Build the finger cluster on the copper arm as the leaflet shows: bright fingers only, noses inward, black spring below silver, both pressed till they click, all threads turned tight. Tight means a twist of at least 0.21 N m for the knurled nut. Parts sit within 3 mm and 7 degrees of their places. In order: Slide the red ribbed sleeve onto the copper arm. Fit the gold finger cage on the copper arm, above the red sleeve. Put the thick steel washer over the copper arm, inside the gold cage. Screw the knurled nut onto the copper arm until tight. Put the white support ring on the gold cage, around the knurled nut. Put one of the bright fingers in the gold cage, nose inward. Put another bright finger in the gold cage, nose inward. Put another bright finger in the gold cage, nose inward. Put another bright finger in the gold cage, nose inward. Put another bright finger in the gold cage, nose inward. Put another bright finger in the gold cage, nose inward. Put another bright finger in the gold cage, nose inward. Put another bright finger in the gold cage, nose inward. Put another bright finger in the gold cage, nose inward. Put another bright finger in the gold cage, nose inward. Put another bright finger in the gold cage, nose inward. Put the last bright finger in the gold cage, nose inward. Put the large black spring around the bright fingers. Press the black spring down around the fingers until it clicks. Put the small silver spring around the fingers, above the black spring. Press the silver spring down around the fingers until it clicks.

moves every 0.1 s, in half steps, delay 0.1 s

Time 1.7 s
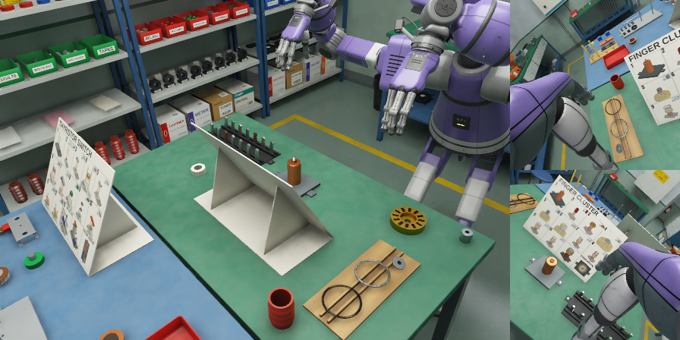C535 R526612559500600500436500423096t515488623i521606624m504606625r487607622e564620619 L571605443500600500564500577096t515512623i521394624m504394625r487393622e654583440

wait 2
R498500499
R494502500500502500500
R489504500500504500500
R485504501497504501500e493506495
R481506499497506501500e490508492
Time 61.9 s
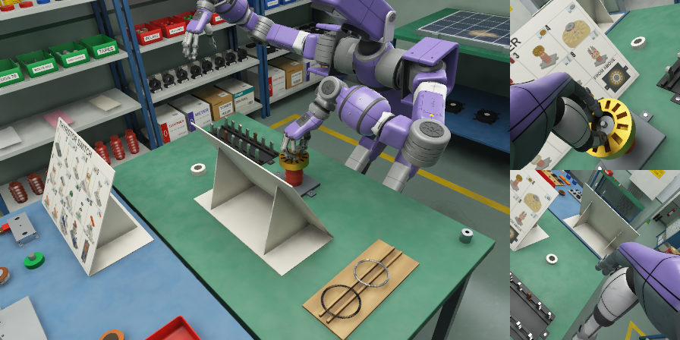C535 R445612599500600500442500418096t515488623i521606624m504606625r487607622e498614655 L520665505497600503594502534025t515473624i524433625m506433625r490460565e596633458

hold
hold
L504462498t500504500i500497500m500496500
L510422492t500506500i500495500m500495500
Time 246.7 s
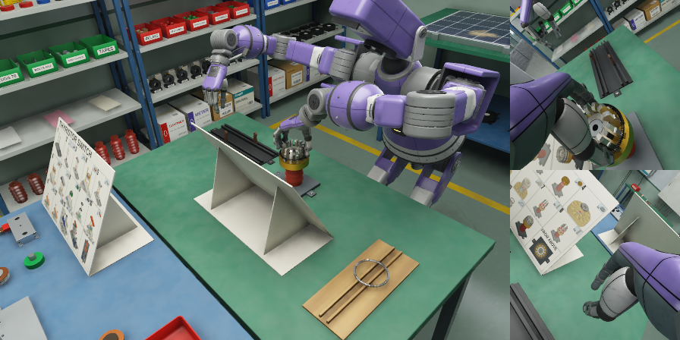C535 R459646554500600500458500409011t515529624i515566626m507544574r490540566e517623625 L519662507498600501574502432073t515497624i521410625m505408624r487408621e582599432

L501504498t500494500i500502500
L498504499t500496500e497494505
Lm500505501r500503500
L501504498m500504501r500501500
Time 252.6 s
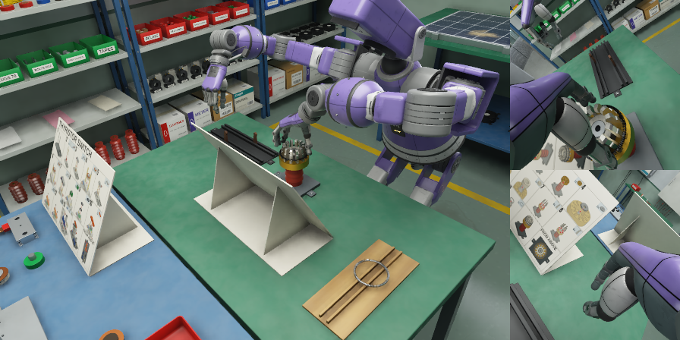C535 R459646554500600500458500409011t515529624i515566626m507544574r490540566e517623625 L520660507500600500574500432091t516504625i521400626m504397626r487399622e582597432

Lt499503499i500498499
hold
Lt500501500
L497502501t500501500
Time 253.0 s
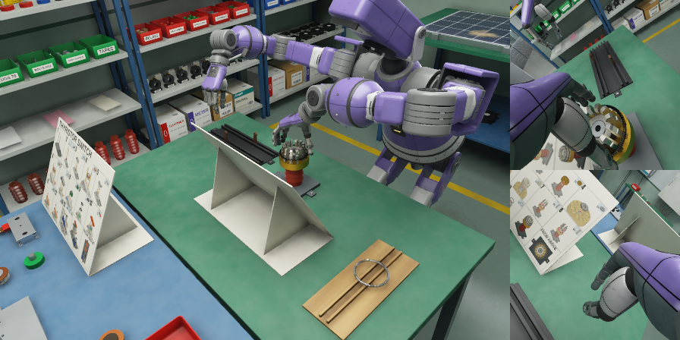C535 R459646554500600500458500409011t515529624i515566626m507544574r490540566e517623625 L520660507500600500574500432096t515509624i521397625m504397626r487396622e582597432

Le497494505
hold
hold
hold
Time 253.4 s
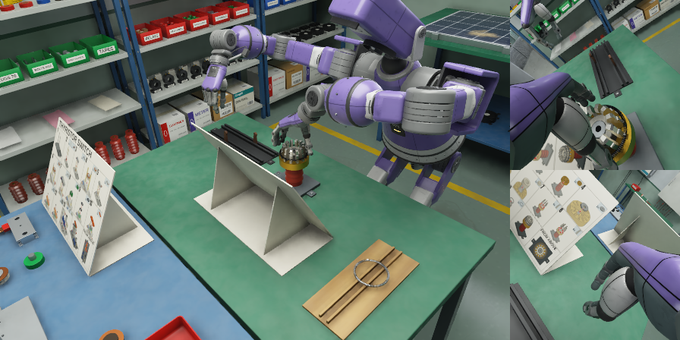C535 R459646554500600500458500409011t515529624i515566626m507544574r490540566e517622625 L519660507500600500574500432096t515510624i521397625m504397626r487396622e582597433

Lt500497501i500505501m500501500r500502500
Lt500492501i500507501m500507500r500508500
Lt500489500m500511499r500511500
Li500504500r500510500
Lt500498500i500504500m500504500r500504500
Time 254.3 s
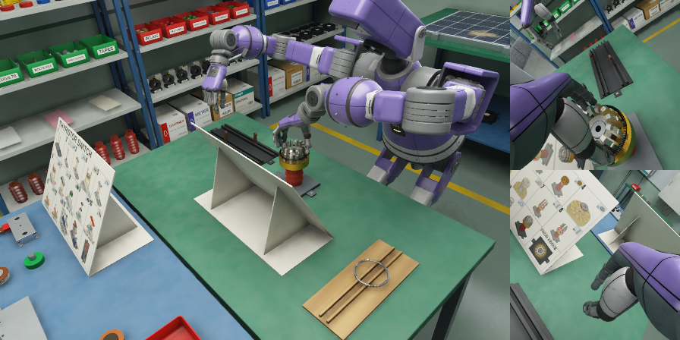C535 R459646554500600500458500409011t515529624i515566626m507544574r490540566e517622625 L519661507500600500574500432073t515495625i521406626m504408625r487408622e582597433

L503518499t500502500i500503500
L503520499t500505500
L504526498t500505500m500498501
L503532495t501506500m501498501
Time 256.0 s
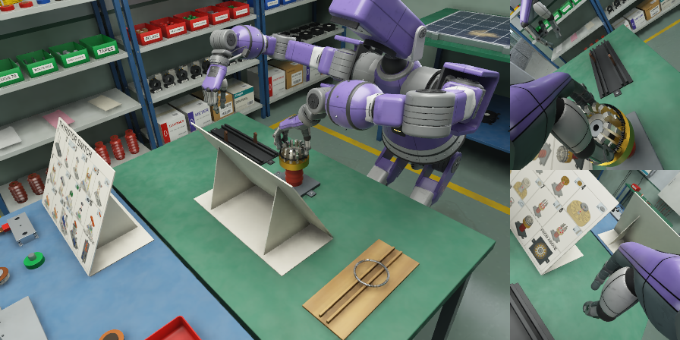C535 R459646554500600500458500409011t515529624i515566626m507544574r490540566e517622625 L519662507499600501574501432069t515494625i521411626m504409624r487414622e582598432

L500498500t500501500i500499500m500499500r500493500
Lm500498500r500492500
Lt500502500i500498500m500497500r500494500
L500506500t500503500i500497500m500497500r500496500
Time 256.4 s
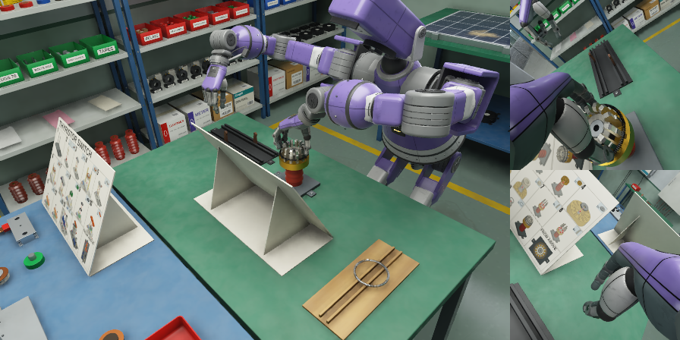C535 R459646554500600500458500409011t515529624i515566626m507544574r490540566e517623625 L519662507500600500574501432070t515495625i521410626m504409624r487409622e582598432

L500512500t500506500i500494500m500495500r500495500
L501516498t500513499i500491500m500489500r500491500
L501520498t500514498i500492500m500487501r500493500e496502502
Lt500515497i500495500m500485501
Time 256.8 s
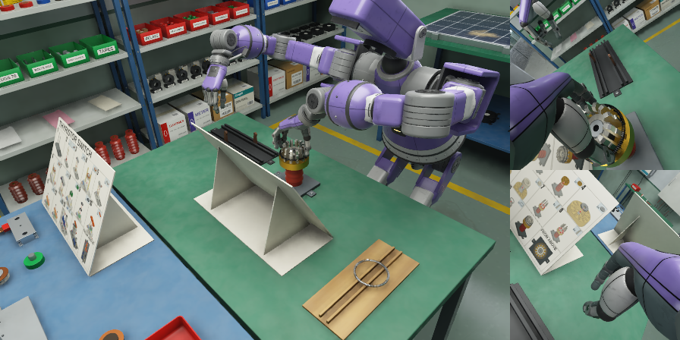C535 R459646554500600500458500409011t515529624i515566626m507544574r490540566e517622625 L519662507499600501574501432083t515502625i521401626m504408623r487400622e582598432

Lt500505499m500485501
Lt500499501m500483501
Lm499482501
Lm499480501
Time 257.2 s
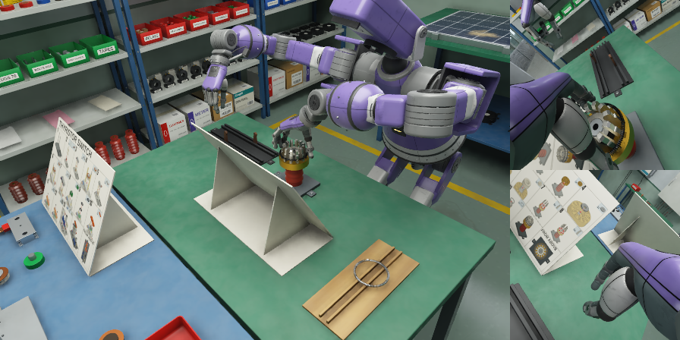C535 R459646554500600500458500409011t515529624i515566626m507544574r490540566e517622625 L519662507497600501574503433094t515511623i521398626m505407624r487398622e582598432

L499510502m499478501
L498492503m499500500
L502484501m500509500
L501486498m500511500
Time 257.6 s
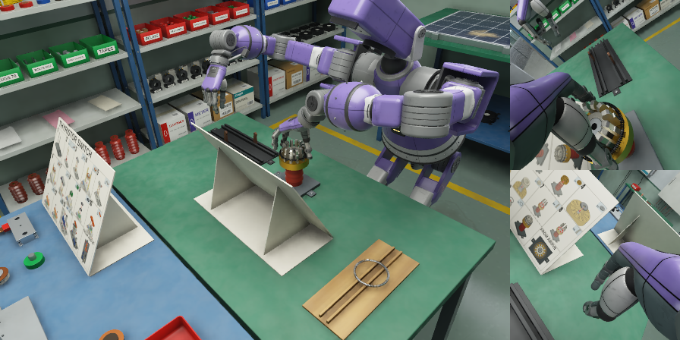C535 R459646554500600500458500409011t515529624i515566626m507544574r490540566e517622625 L519663507500600500574501432096t515508624i521398626m503389625r487398622e581598433

L499490497
L500494500
hold
hold
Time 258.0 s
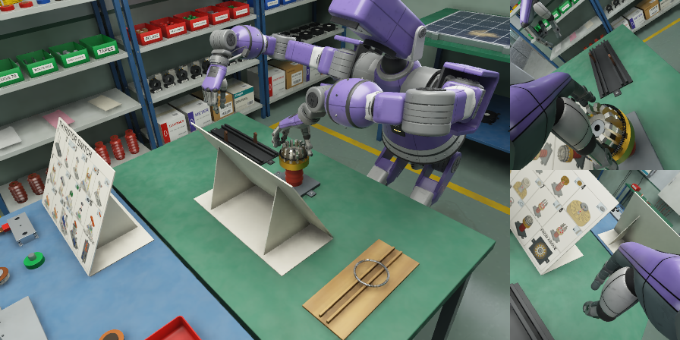C535 R459646554500600500458500409011t515529624i515566626m507544574r490540566e517622625 L519661507500600500574500432095t515508624i521398626m504397625r487398622e582597432

hold
L500508500
L500514500
L500516500
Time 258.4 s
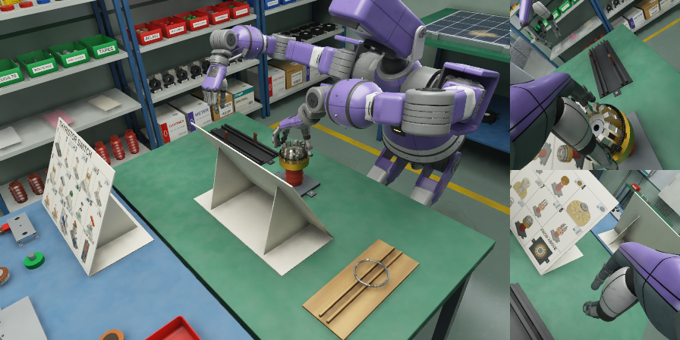C535 R459646554500600500458500409011t515529624i515566626m507544574r490540566e517622625 L519662507500600500574500432095t515508624i521398626m504398625r487398622e581598432

L500514500
L500510500
L500506500
hold
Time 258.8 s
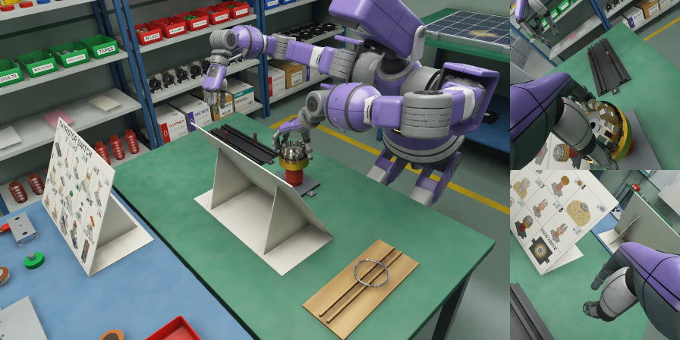C535 R459646554500600500458500409011t515529624i515566626m507544574r490540566e517622625 L519664507500600500574500432095t515508624i521398626m504398625r487398622e581599432

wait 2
Lt500495500i500502500m500506500r500504499
hold
Lt500495500i500503500r500504500
Lt499500500i500499500m500501500r500504500
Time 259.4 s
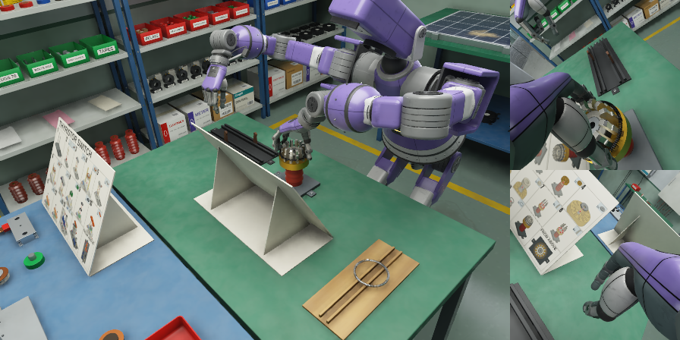C535 R459646554500600500458500409011t515529624i515566626m507544574r490540566e517622625 L519664507500600500574500432088t515504625i521400626m504401625r487401621e581599432

Lt500491502i500504501m500504501r500504500
Lt500481502i500509502m500507501
L500498500t501476501i499513502m500509500
Lt500473501i499514502m501510500
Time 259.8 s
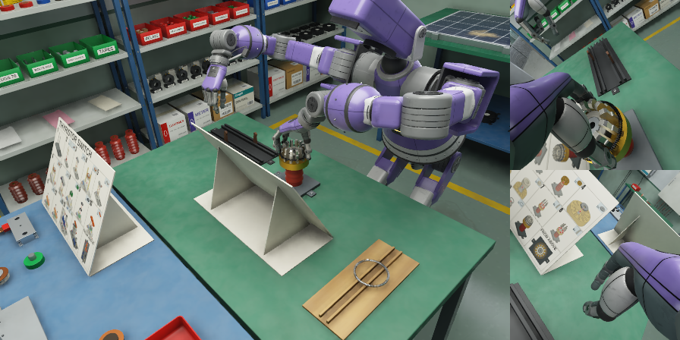C535 R459646554500600500458500409011t515529624i515566626m507544574r490540566e517622625 L519664507500600500574500432084t515501625i521402626m504402625r487405621e581599432

L500496500t500473500i499514502m501511500r501506501
L500494500
hold
L500494500r500504500
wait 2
L500496500t499487501i500507501m500505500r500502500
Lt500499500i500499500m500500501r501500500
Lt500501500m500499500r500499500
Lt500501500i500498500m500498500r500498500
Lt500501501i500499500m500498500r500497500
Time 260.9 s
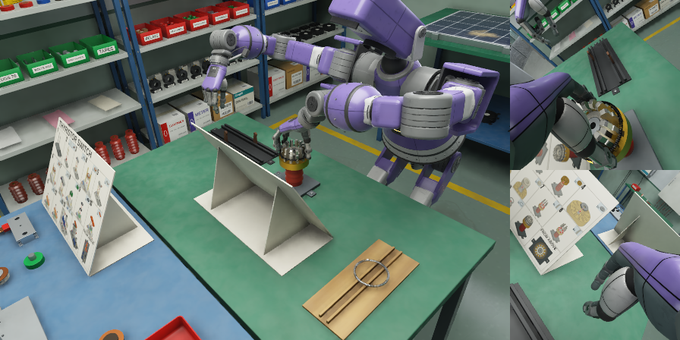C535 R459646554500600500458500409011t515529624i515566626m507544574r490540566e517622625 L519664507500600500574500432086t516503625i522401626m504401626r487406622e581599432

L500494500t500502500i500498499m500497500r500496500
L500460500t500503500m500497500e508480502
L504422493500502500500m500497500r500496500e521464501
L513408468t499504499i500496499r500494500e540470485
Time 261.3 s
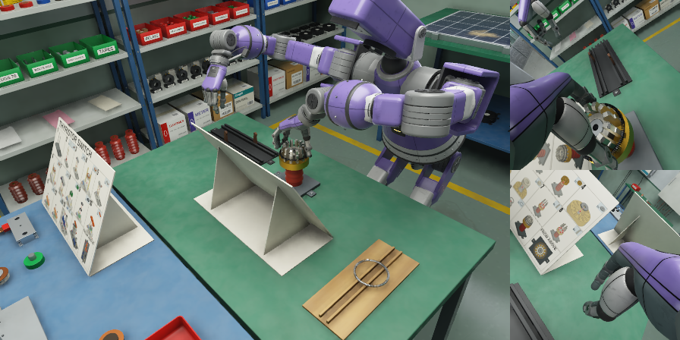C535 R459646554500600500458500409011t515529624i515566626m507544574r490540566e517623625 L519657507500600500574500432090t516505625i521403627m504397626r487402622e584595432

L523420439500504500500i500494498r500494500e559488466
L535464411t499503499i500494498e571514452
L542508392499504497500e582540442
L545530384499504497500i500496499e586548447
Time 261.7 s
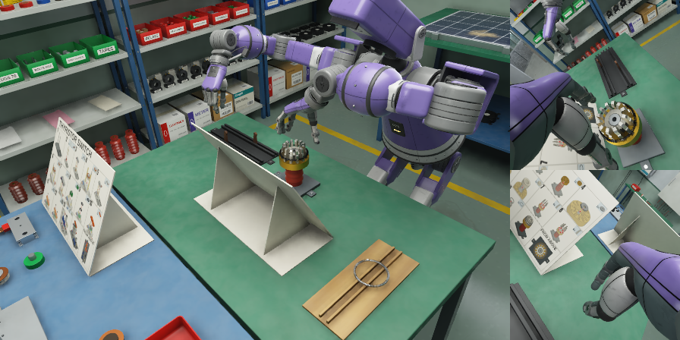C535 R459646554500600500458500409011t515529624i515566626m507544574r490540566e517623625 L525645492499600500572501431096t515509624i521401626m504396626r487395622e599597422

L546538383500504500500t500501500e591552455
L546538387500504500500i500496499e586550466
L544538386499506497500e581546475
L544536386e576542483
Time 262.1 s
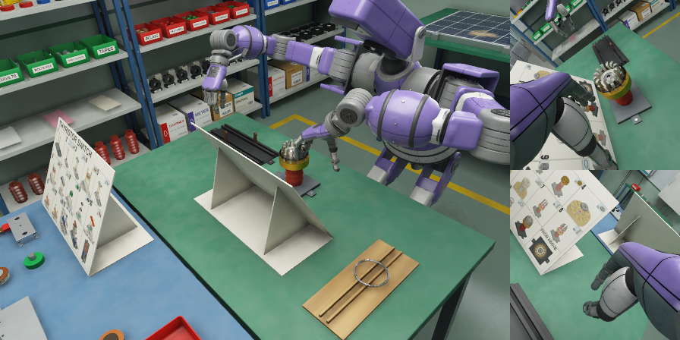C535 R459646554500600500458500409011t515529624i515566626m507544574r490540566e517623625 L534652470499600501570501429096t515510624i521397625m504396626r487395622e614605415

L544536386498504499500e575536489
L544536386498504499500e564530495
L545536384498504499500e552528499
L545536384498504499500e544524501
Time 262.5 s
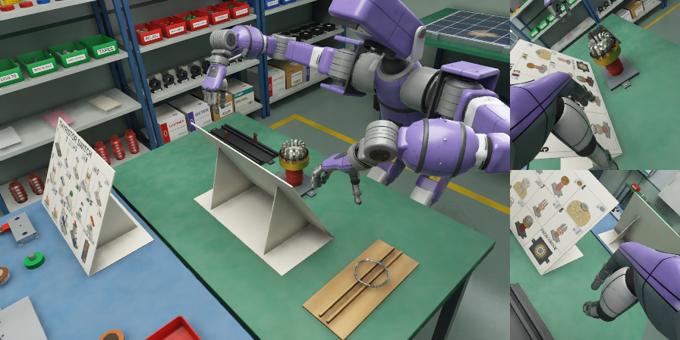C535 R459646554500600500458500409011t515529624i515566626m507544574r490540566e517623625 L545660442500600500567501426096t515510624i521396625m504396626r487395622e633615413

L543536388498504499500e534520502
L542546392498504499500e522520502
L538556404e513522501
L528568428498502499500e504524500
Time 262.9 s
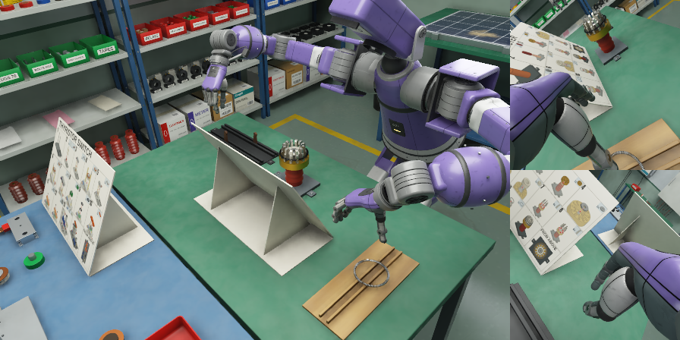C535 R459646554500600500458500409011t515529624i515566626m507544574r490540566e517622625 L553668420500600500565501424096t515510624i521396625m504396626r487395622e639619413

L516576458e494526499
L504566482e491522499
L500552496e496516500
L500528500
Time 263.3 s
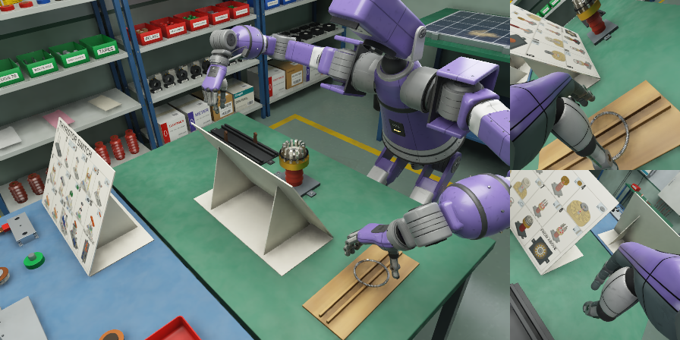C535 R459646554500600500458500409011t515529624i515566626m507544574r490540566e517622625 L558683409500600500564500423096t515510624i521396625m504396626r487395622e638624413

L500508500500500500500
hold
hold
L500508500
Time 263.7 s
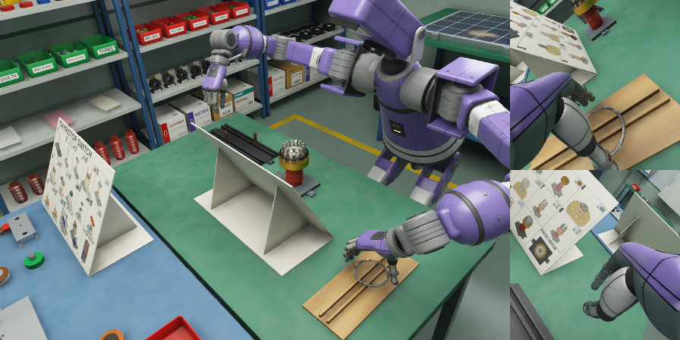C535 R459646554500600500458500409011t515529624i515566626m507544574r490540566e517623625 L558687409500600500564500423096t515510624i521396625m504396626r487395622e638625413

L498516499
L498518499
L500514500
L500510500
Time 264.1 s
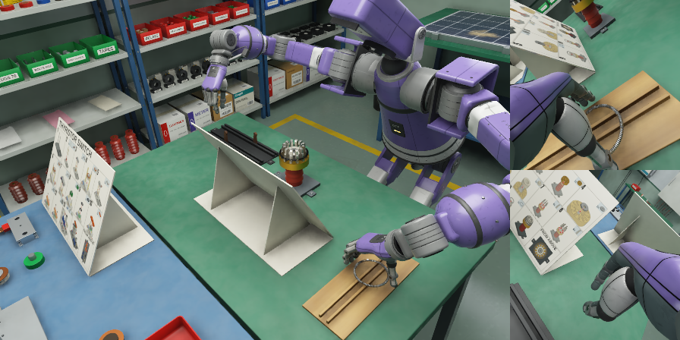C535 R459646554500600500458500409011t515529624i515566626m507544574r490540566e517623625 L558690409500600500564500423096t515510624i521396625m504396626r487395622e637627413

hold
L500502500
hold
hold
hold
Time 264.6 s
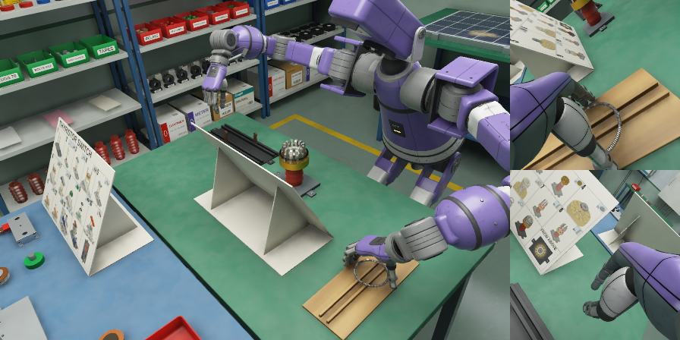C535 R459646554500600500458500409011t515529624i515566626m507544574r490540566e517623625 L558691409500600500564500423096t515510624i521396625m504396626r487395622e637627413

Lt500493501i500505501m500504500r500505500
L500502500
Lt500494500i500505500
Lt500496500i500503500m500504500r500505500
Lt500496500i500503500m500504500
Lt500495500i500504500m500504500r500505500
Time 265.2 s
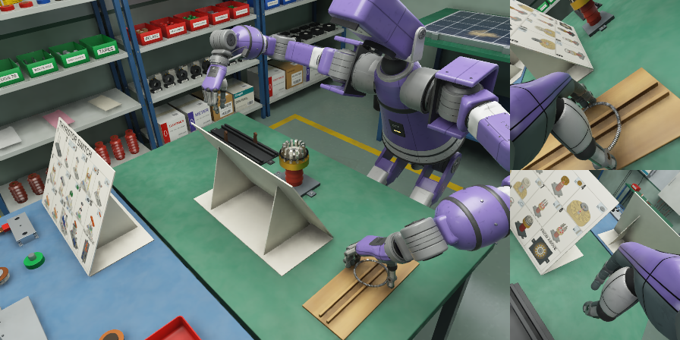C535 R459646554500600500458500409011t515529624i515566626m507544574r490540566e517623625 L558691409500600500564500423086t515502624i521403626m504400626r487401622e637627413

Lt500495500m500504500r500505500
Lt500501500i500498500m500504500r500505500
Lt500498500i499500500m500499500
Lt500490501i500505501m500501500
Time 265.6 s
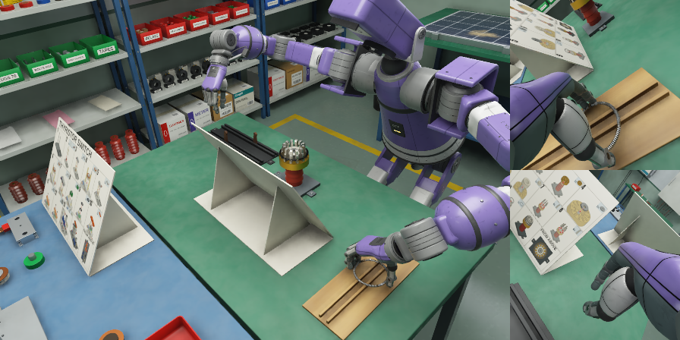C535 R459646554500600500458500409011t515529624i515566626m507544574r490540566e517623625 L558691409500600500564500423081t515500624i521404626m504404626r487407622e637627413

Lt500480501i500510501m500503500
Lt501477500i500512501m500507500
Lt501479500r500503500
Li499512501
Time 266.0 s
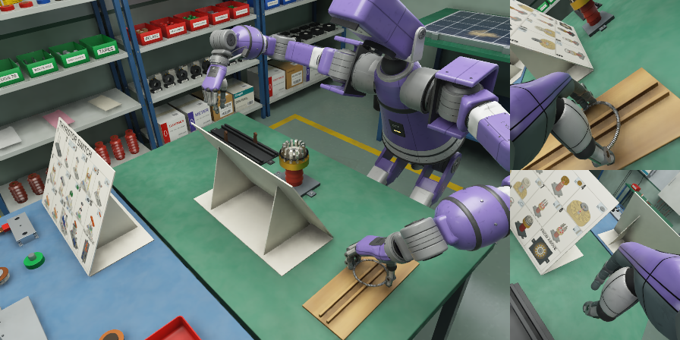C535 R459646554500600500458500409011t515529624i515566626m507544574r490540566e517623625 L558691409500600500564500423078t515497625i521405626m503404626r487408622e637627413

L500494500
L499460502m501507500r501504500
L498422503
L493402519500498500500e509460501
L485400540500496500500r500502500
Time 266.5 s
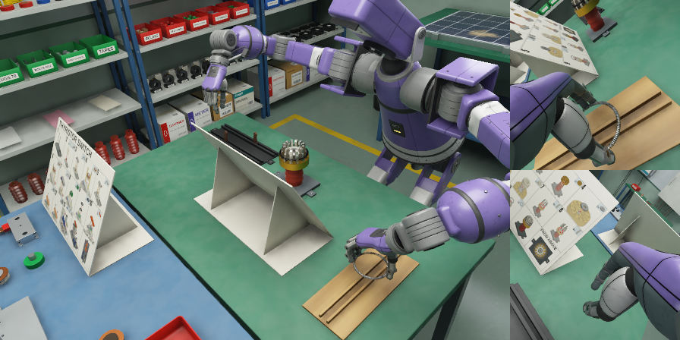C535 R459646554500600500458500409011t515529624i515566626m507544574r490540566e517623625 L557682409500600500564500423078t516497625i521405626m504404626r487409622e638625413

L473418568500496500500
L463442595
L458462608500496500500
L455470611502496501500e466478498
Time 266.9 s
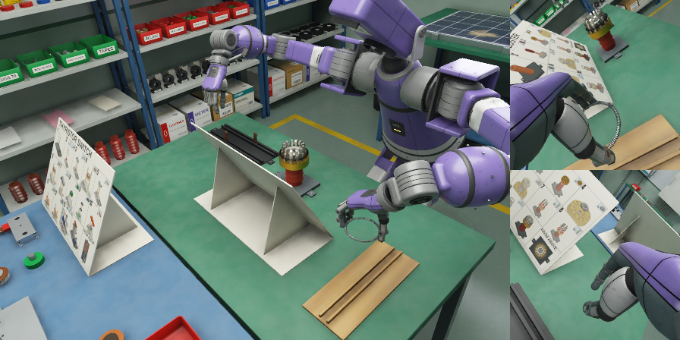C535 R459646554500600500458500409011t515529624i515566626m507544574r490540566e517622625 L552664423500600499566500425078t516497625i521405626m504404626r487409622e638618413

L456472614503496499500t499480500e454474498
L456472614502496501500e445474502
L456474614502496501500e439470505
L455474611502494501500
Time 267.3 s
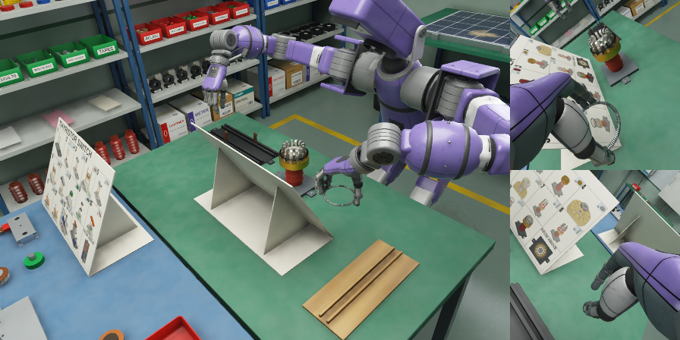C535 R459646554500600500458500409011t515529624i515566626m507544574r490540566e517622625 L542658448500600499569500427078t515497625i521405626m504404626r487409622e628613413

L455474611
L454474613500496500500e415456523
L454474613500496500500e412450533
L455474611502496501500e415454539
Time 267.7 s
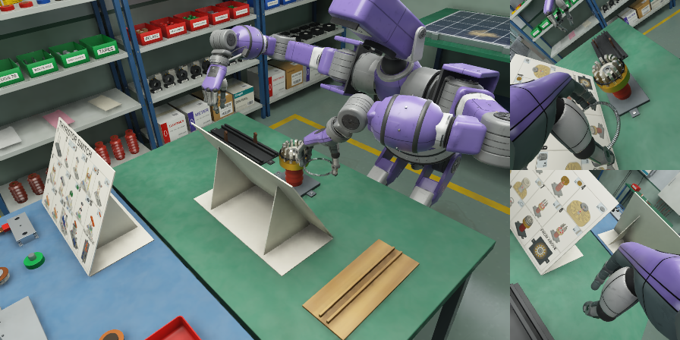C535 R459646554500600500458500409011t515529624i515566626m507544574r490540566e517623625 L532652473500600499571499430078t515498625i521405626m504404626r487409622e611604416

L456476609502496501500
L459480606
L464500593502498501500
L471522571e443488543
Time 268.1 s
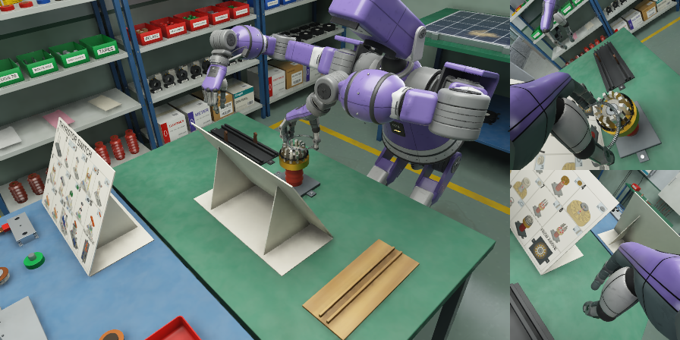C535 R459646554500600500458500409011t515529624i515566626m507544574r490540566e517623625 L523647497501600500573499431078t515498625i521405626m504404626r487409622e592595427

L483536539
L493538515
L499526502
hold
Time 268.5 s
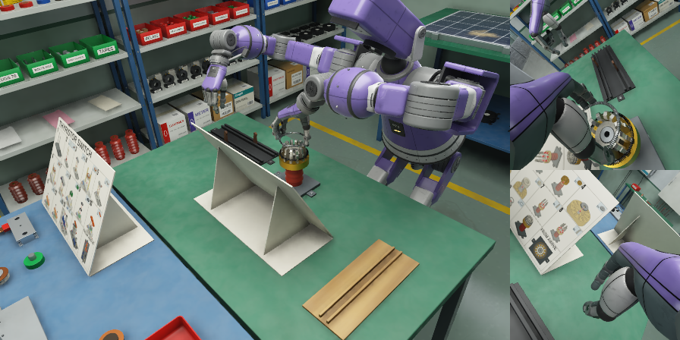C535 R459646554500600500458500409011t515529624i515566626m507544574r490540566e517623625 L519654507501600500573500432078t515498625i521405626m504404626r487409622e583595433

hold
hold
L504502498
L505506496
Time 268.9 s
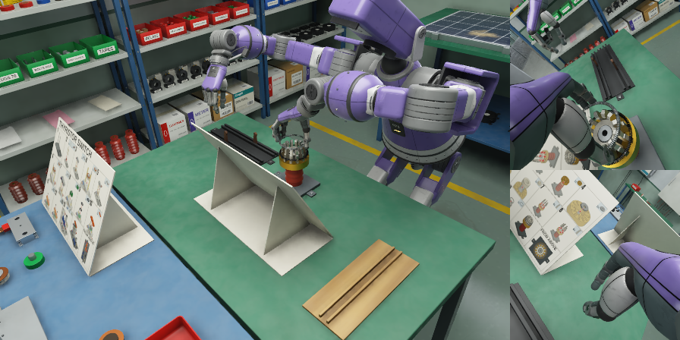C535 R459646554500600500458500409011t515529624i515566626m507544574r490540566e517623625 L519655507500600500573500432078t515498625i521405626m504404626r487409622e582595433

L504508498t501480500r501503500
L501508498
L500508500
L500510500
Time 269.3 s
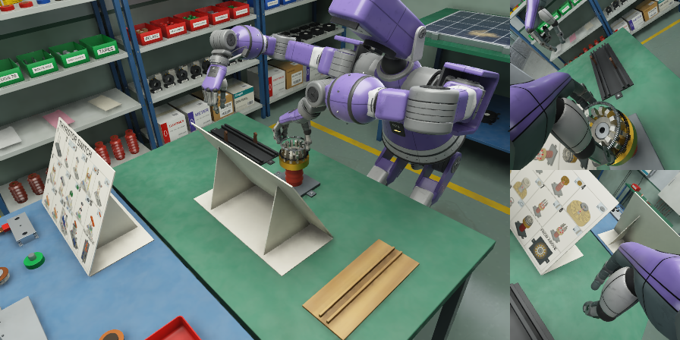C535 R459646554500600500458500409011t515529624i515566626m507544574r490540566e517623625 L519657507500600500573500432078t515498625i521405626m504404626r488409621e583596432

L500516500
L500518500
L500512500
hold
